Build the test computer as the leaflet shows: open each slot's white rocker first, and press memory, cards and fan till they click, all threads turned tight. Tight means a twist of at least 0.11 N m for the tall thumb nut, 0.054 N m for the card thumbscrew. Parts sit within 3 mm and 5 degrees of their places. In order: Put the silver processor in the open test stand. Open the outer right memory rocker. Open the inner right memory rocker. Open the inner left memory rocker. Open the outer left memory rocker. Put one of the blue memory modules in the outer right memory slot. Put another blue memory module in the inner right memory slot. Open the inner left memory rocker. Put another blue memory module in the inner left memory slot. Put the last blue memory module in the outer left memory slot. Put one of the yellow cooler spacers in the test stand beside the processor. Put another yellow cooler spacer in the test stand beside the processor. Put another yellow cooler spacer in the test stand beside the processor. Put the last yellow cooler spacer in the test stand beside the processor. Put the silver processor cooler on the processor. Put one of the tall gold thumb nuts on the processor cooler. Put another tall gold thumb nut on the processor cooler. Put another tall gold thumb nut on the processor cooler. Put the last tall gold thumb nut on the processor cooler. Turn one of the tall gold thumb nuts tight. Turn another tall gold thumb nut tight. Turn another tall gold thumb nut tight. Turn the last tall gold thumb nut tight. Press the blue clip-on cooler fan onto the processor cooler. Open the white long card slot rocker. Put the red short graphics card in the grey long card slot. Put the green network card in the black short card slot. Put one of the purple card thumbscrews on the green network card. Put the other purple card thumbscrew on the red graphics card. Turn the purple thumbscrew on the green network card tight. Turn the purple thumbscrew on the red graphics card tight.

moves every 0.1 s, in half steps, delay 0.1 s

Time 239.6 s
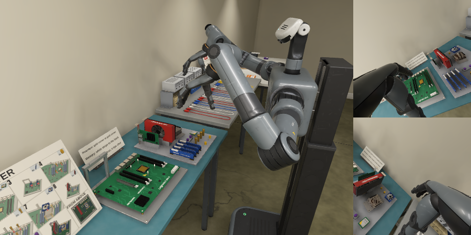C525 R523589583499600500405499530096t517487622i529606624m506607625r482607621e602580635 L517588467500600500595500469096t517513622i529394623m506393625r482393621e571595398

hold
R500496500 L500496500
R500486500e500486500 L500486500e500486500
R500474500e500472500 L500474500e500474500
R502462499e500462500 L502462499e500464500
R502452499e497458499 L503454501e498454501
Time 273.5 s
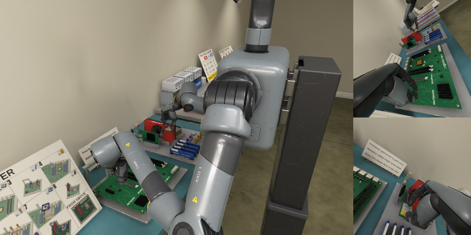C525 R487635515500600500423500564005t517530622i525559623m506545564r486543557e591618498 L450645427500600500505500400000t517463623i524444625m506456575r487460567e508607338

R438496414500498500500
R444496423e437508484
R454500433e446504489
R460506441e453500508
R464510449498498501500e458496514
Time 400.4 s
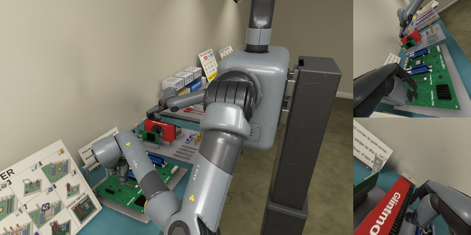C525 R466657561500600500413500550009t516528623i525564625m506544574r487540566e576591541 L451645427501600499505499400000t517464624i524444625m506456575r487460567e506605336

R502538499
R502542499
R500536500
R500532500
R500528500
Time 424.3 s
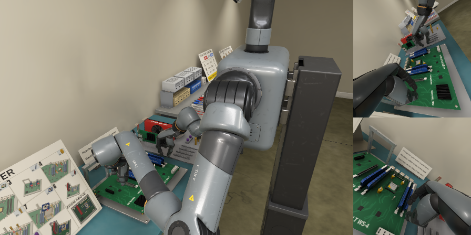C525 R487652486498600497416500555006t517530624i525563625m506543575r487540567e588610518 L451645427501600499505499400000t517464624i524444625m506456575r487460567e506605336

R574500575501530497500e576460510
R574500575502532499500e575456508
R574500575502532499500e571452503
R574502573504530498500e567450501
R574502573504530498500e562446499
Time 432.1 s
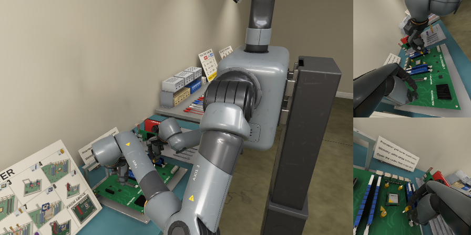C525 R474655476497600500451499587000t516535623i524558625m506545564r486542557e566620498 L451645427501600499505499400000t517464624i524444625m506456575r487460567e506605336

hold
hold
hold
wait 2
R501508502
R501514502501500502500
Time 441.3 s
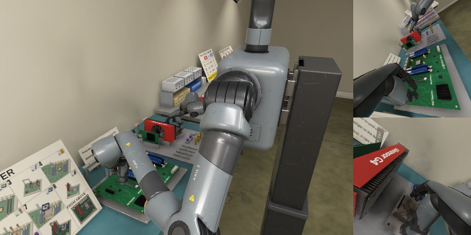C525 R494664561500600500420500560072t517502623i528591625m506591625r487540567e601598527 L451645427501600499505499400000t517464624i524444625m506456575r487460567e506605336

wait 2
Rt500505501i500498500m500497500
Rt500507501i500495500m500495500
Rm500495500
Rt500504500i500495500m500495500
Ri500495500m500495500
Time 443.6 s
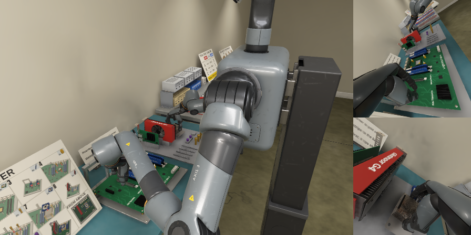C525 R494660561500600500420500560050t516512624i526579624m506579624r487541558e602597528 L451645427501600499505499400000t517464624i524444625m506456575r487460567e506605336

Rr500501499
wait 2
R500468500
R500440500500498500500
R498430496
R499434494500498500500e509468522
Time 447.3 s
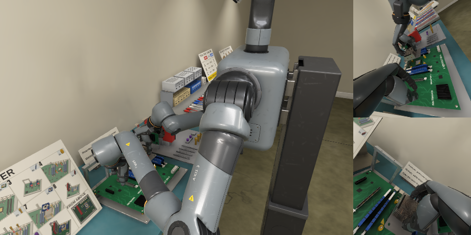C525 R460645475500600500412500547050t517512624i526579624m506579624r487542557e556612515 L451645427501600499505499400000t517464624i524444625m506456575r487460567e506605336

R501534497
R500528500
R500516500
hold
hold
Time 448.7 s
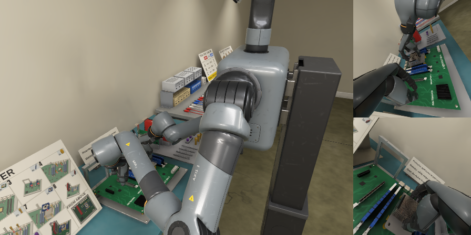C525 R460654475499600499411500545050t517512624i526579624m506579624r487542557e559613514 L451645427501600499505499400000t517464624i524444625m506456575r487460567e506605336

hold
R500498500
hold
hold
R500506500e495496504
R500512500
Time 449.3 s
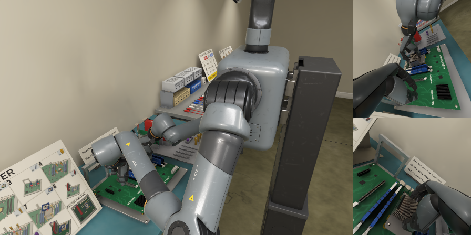C525 R460656475499600499411500545050t517512624i526579624m506579624r487542557e559613514 L451645427501600499505499400000t517464624i524444625m506456575r487460567e506605336

R500508500
hold
R502500499
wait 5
R500502500t503520497i499490499m500490498r500501500
Rt501508500i500496500m500496500
Rt500499500i500501500m500501500r500499500
Rt500499500i500501500m500501500r500499500
Rt500499500i500502500m500502500
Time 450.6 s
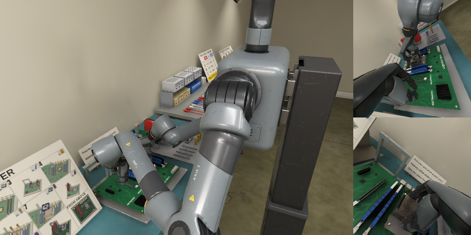C525 R460657475499600499411500545052t517511624i527580625m506580625r486543557e559613515 L451645427501600499505499400000t517464624i524444625m506456575r487460567e506605336

Rt500498500i500502500m500502500
Rt500496500i501505500m500505500r500500501
Rt500494500i501506500m500506500r500499505
Rt500496500m500505500r500498506
Rt500499500r500498506
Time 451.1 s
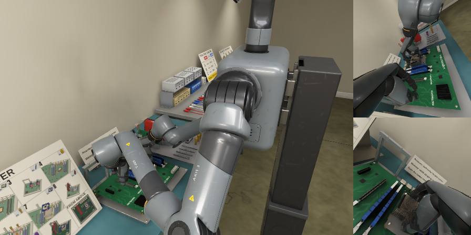C525 R460658475499600499411500545062t517506624i527585625m506585625r487541558e559613515 L451645427501600499505499400000t517464624i524444625m506456575r487460567e506605336

R500498500i500501500r500500505
R500482500
R500466500r500501502
R500456500r500500501
R500452500
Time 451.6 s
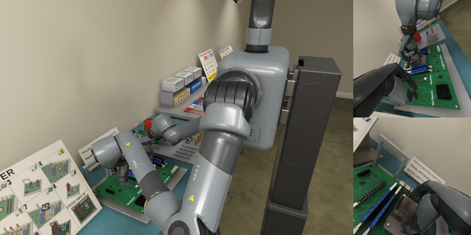C525 R460654475499600499411500545066t517505624i527588625m506588624r487541566e558613515 L451645427501600499505499400000t517464624i524444625m506456575r487460567e506605336

R500456500
R500464500
R500480500
R500492500
hold
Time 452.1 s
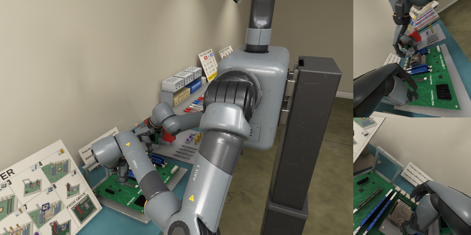C525 R460644475499600499411500545066t517505624i527588625m506588624r487540566e557612515 L451645427501600499505499400000t517464624i524444625m506456575r487460567e506605336

hold
hold
Rt500498500i500503501m500496499
Rt500493500i501508501m500482492
Rt500487499i501513500m500461472
Rt500485498i501513498m500462457
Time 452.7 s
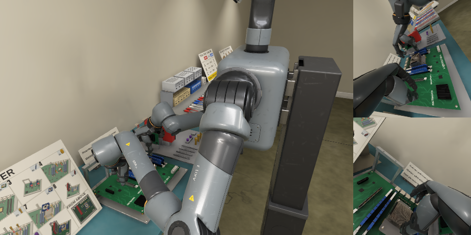C525 R460644475499600499411500545067t517501624i528594626m506575620r487540566e557612515 L451645427501600499505499400000t517464624i524444625m506456575r487460567e506605336

Rt500488498i501509498
hold
Rm500498493
Rm500500495
R503500501500498500500t500502501i499493502
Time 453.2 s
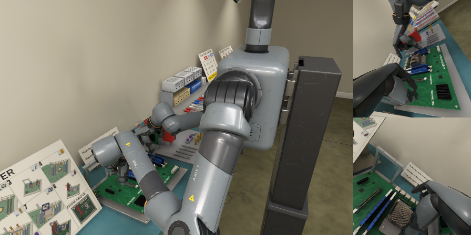C525 R460644475499600499411500545071t516487622i529605624m506543578r487540566e557612515 L451645427501600499505499400000t517464624i524444625m506456575r487460567e506605336

R512502512500486500500t501508502i499487502
R525502524500474500500t500511502i498485501e535478545
R537502535500462500500t500511501i499489500
R546502544500454500500t500512500i499491499
R550502547500450500500t500510500i499490500
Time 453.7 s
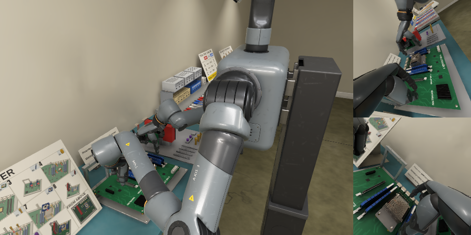C525 R466644481500600499403500524051t517499624i527589625m506544575r487540566e564608524 L451645427501600499505499400000t517464624i524444625m506456575r487460567e506604336

R549502545500448500500t500511500i499489500
R549502545497448499500t500511500i499488500
R549502545497448499500t500510500i499488500
R548504548500448500500t500509500i499489500
R548504548500450500500t500508500i500494500
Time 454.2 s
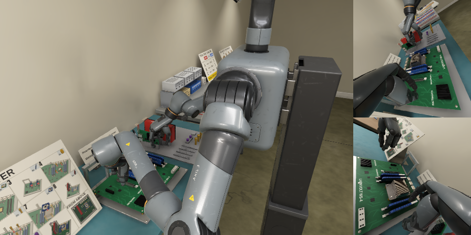C525 R480645493500600499403500475026t517515624i526571625m506544575r487540566e581588542 L451645427501600499505499400000t517464624i524444625m506456575r487460567e506604336

R550502547497450499500t500508500i500496500
R549502545499448498500t500499499i500497499
R546502549500448500500t500506499i499491498m500500498r500500499
R547502551499450498500t500504500i500500499m500500499r500500501
R547502551499450498500t500504500i500502500
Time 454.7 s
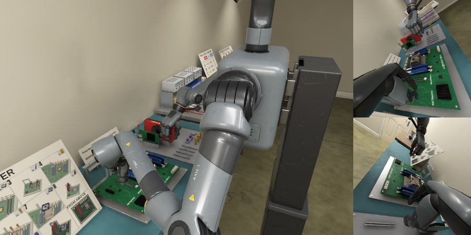C525 R493646506500600500426500432013t517523623i525561624m506544574r487540566e584560552 L451645427501600499505499400000t517464624i524444625m506456575r487460567e506604336

R549502545499448498500t499500500i500503501r500500501
R549502545499448498500t500507498i499492498m500500499r500500498
R549502545499448498500t500501500i500501500m500500501r500500499
R549504545497448499500t501505499i500497499m500500501
R547504546497448499500t500498501i501506502r500500501
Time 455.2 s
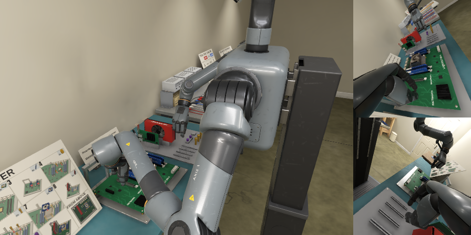C525 R507647519500600500466500406008t517528623i525562624m506544574r487540566e585551553 L451645427501600499505499400000t517464624i524444625m506456575r487460567e506604336

R546504544499450498500t500499501
R545508542501452497500
R540508536502456499500i500501500
R535508530500462500500
R527510524499470498500
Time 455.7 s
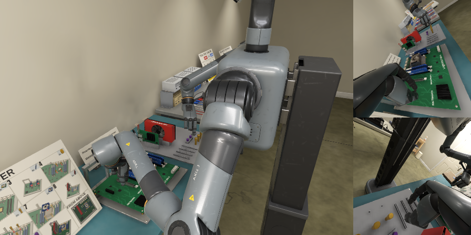C525 R518649530499600500509500400011t517527624i525566625m506544575r487540566e585551552 L451645427501600499505499400000t517464624i524444625m506456575r487460567e506604336

R520512519501476497500
R514516515502480499500
R512520512502484499500
R507514505499490498500
hold
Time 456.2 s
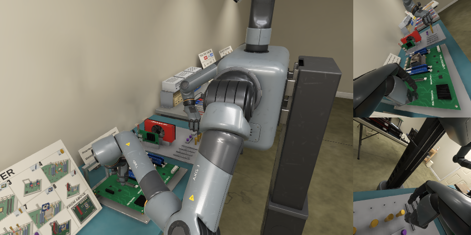C525 R523653534500600499529499404011t517527624i525566625m506544575r487540566e584554553 L451645427501600499505499400000t517464624i524444625m506456575r487460567e506604336

R500500500
hold
hold
R500516500
R499530498
R499534498
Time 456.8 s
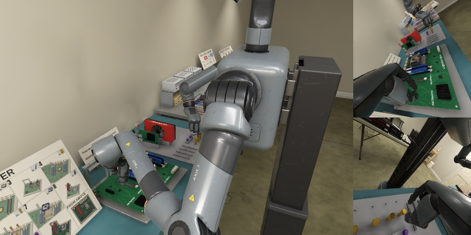C525 R523655534501600499529499404011t517527624i525566625m506544575r487540566e584556553 L451645427501600499505499400000t517464624i524444625m506456575r487460567e506604336

R500530500503500501500e491514500
R502526499e491512500
R500522500e493514499
R502514499e496506500
Re500500500
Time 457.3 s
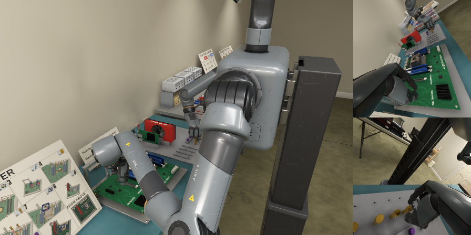C525 R523663534500600500529500404011t517527624i525566625m506544575r487540566e581560552 L451645427501600499505499400000t517464624i524444625m506456575r487460567e506605336

hold
hold
Rt500504500i500497500
Rt500506500i500495500
hold
Rt500505500i500495500
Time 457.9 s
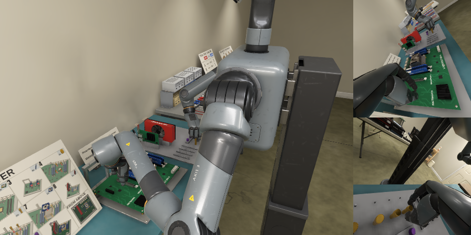C525 R523663534500600500529500404005t517531624i525562625m506544575r487540566e581561552 L451645427501600499505499400000t517464624i524444625m506456575r487460567e506605336

Rt500505500i500495500
Rt500501500i500499500
Rt501506498i500494498m500500499r500500499
Rt501512496i499488495m500500497r500500497
Rt502516494i499485493
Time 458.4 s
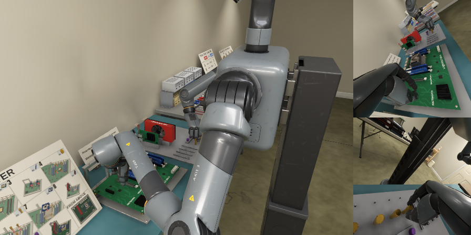C525 R523663534500600500529500404001t517534624i525560625m506544575r487540566e581560552 L451645427501600499505499400000t517464624i524444625m506456575r487460567e506605336

R500494500m500500497r500500497
R500486500t504516495i499485494m500500497r500500497
R500482500m500500497
R499482498m500500497r500500497
hold
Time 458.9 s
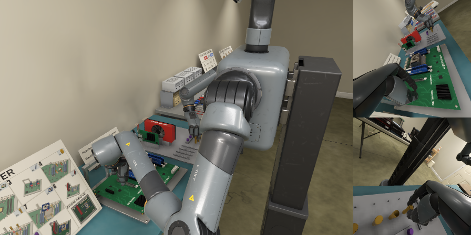C525 R523660534500600500529500404000t515535623i525559624m506544570r487540561e582559552 L451645427501600499505499400000t517464624i524444625m506456575r487460567e506605336

R500496500t505515495m500500497r500500497
hold
Rm500500497r500501498
R500500500
hold
Rm500501498r500501499
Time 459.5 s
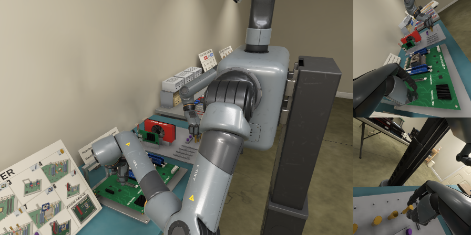C525 R523659534500600500529500404000t515535623i525559624m506544565r487542557e582558552 L451645427501600499505499400000t517464624i524444625m506456575r487460567e506605336

hold
R496498497
R478494482
R457488466
R436482451
R424478439
R419478435
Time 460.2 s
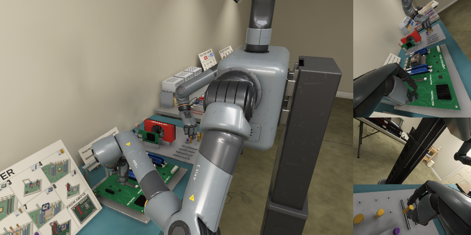C525 R515657528500600500529500404000t515535623i525559624m506545563r487542557e578562553 L451645427501600499505499400000t517464624i524444625m506456575r487460567e506605336

R420478437t506515495i499484494r500501500e439528494
R420478437497500499500e436526491
R419476435
R419478435
R419478435
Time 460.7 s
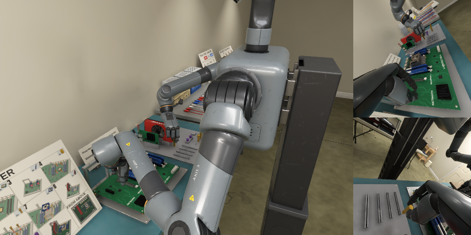C525 R492651510501600499530499405000t516535623i525559625m506545563r486543557e561570550 L451645427501600499505499400000t517464624i524444625m506456575r487460567e506605336

R420478437
R419476435
R419478435e423508464
R420478437e420504459
R424480439e427504455
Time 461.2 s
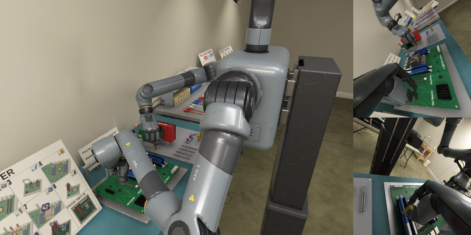C525 R470645492502600500530499405000t516535623i525559625m506545563r486543557e540576542 L451645427501600499505499400000t517464624i524444625m506456575r487460567e506605336

R431486445e432502453
R441492453
R452498461498500501500
R460506468
R468512476
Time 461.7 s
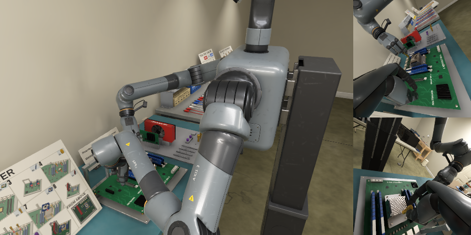C525 R452642478502600499530499405000t516535623i525559625m506545563r486543557e522576529 L451645427501600499505499400000t517464624i524444625m506456575r487460567e506605336

R479522484
R486528489
R494530496
R499528498
R502518499
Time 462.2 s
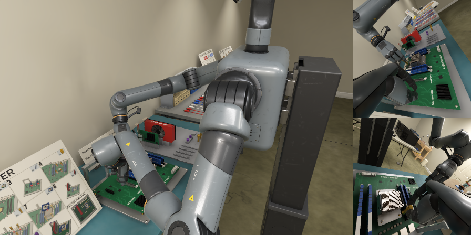C525 R447648474502600499530499405000t516535623i525559625m506545563r486543557e517579522 L451645427501600499505499400000t517464624i524444625m506456575r487460567e506605336

hold
hold
hold
hold
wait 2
R498506501495502498500
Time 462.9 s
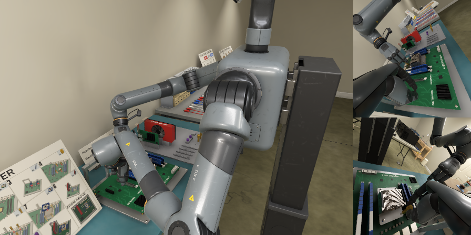C525 R447650474501600499530499405000t516535623i525559625m506545563r486543557e517580521 L451645427501600499505499400000t517464624i524444625m506456575r487460567e506605336

R499514503492502497500
R499518503493500499500
R498514501
R500508500
hold
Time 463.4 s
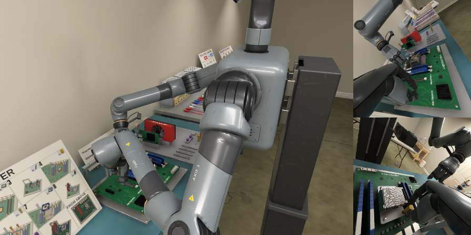C525 R446654474502600494529494405000t517535623i525559625m506545563r486543557e516582519 L451645427501600499505499400000t517464624i524444625m506456575r487460567e506605336

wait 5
R499498503
hold
hold
R499500503
R499502503500502500500
R499502503500520500500
R499502503500542500500e535504541
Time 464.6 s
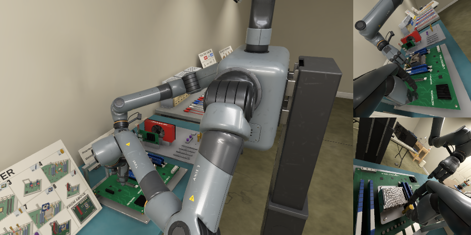C525 R446654474502600494527494404000t517536623i525559625m506545563r486543557e517582519 L451645427501600499505499400000t517464624i524444625m506456575r487460567e506605336

R500502504500570500500
R501502506502592499500
R502502508500594500500
R502504508499588503500
R503504505499584503500t504513496
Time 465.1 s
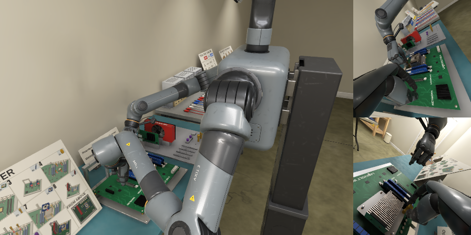C525 R447654475499600495457495410000t517536623i525560625m506545563r486543557e532584533 L451645427501600499505499400000t517464624i524444625m506456575r487460567e506605336

R504502503498582501500
R504502503500582500500
R503504501501588502500e566594448
R504502503501598502500
R504502503501604502500
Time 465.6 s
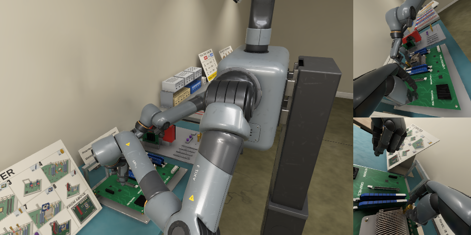C525 R447654475495600498405494469000t518535623i525560625m506545563r486543557e549598531 L451645427501600499505499400000t517464624i524444625m506456575r487460567e506605336

R503502501501606502500
R503502501503608501500e492554393
R503502501502608499500
R503502501503576501500t503515495
R503502501503532501500
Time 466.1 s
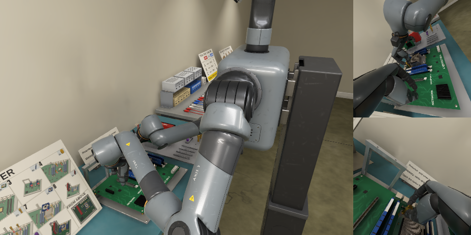C525 R448653474494600503421494561001t518534624i525559625m506545563r486543557e551616503 L451645427501600499505499400000t517464624i524444625m506456575r487460567e506604336

hold
hold
Rt503514495i499485494
Rt501506498i500493498
Rt499500500i500501500
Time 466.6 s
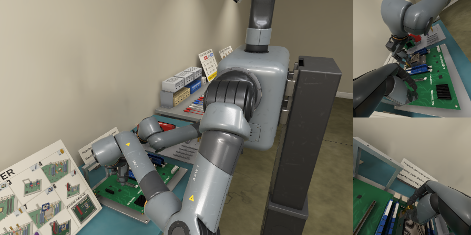C525 R448653474494600504426493566001t518534624i525559625m506545563r486543557e549616499 L451645427501600499505499400000t517464624i524444625m506456575r487460567e506605336

Rt500499500
Rt500498500i500502500
R501502502t500497500i500502500
Rt499495500i500504500
Ri500503500
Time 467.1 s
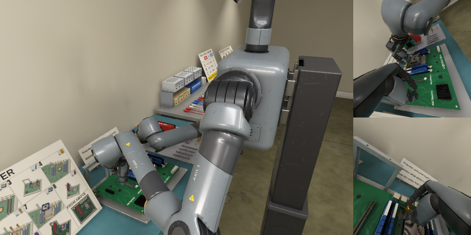C525 R448653475494600504425493566004t519533623i525562625m506545563r486543557e549616499 L451645427501600499505499400000t517464624i524444625m506456575r487460567e506605336

Rt498494501
Rt498494501
Rt498494501
R502488499t498493501
R502468499
R506464504500494500500m500500501r500500501
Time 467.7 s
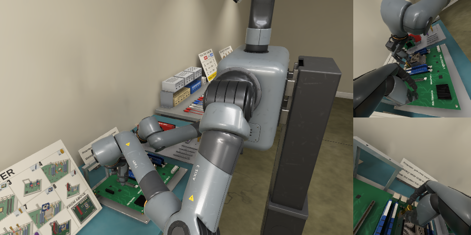C525 R448653475494600504425493566009t518529623i525564625m506545563r486543557e549616499 L451645427501600499505499400000t517464624i524444625m506456575r487460567e506605336

R514474511500484500500t500501500m500499505r500499505
R520486517500480500500t500503500m500500506e526496539
R522490518500478500500m500500506r500499505
R527494524500474500500m500500506r500499505
R535496530500468500500m500500505r500499504
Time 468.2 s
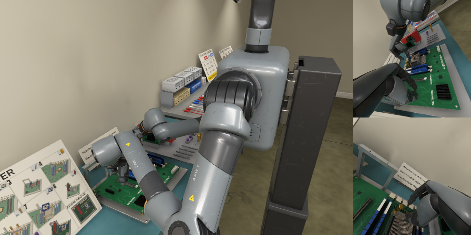C525 R452646478494600504417493555010t517528624i525564625m506544569r487542562e554616506 L451645427501600499505499400000t517464624i524444625m506456575r487460567e506605336

R543496537502460499500m500500504r500499503
R548498543502456499500m500500502r500499502
R551500546500454500500
R553500545500452500500e570442579
R553500545500450500500
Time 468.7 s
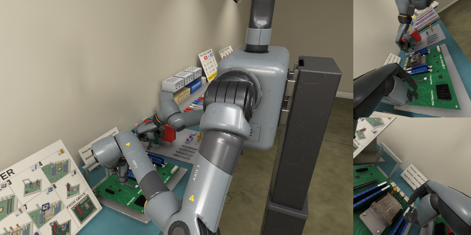C525 R463646488493600503402493520009t517528624i525564625m506544575r487540567e571609523 L451645427501600499505499400000t517464624i524444625m506456575r487460567e506605336

R553500545500450500500
R554502547501452497500
R552502548501452497500
R551502546499452498500
R551502546499452498500
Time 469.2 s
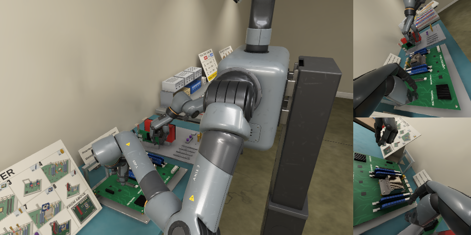C525 R478646500493600501404494474009t517528624i525564625m506544575r487540567e586586542 L451645427501600499505499400000t517464624i524444625m506456575r487460567e506605336

R550502547501452497500
R547502546501454497500
R547500546502458499500
R546500544502458499500
R545502542501456497500
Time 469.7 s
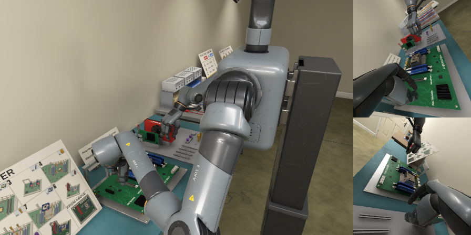C525 R492647512494600500424495435009t517528624i525564625m506544575r487540567e587556552 L451645427501600499505499400000t517464624i524444625m506456575r487460567e506605336

R548502543500454496500
R551500544500452496500
R551500544501450497500
R551500546501450497500
R551502546500450496500
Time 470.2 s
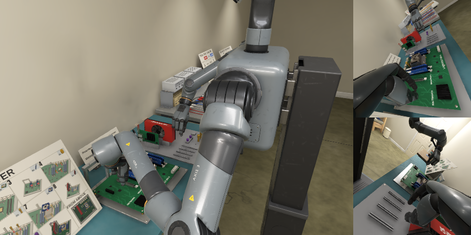C525 R506647524495600499459497409009t517528624i525564625m506544575r487540567e587549552 L451645427501600499505499400000t517464624i524444625m506456575r487460567e506605336

R551504546502450495500
R551506544502452495500
R547508542502456495500
R540508536503462496500
R535508530501466497500
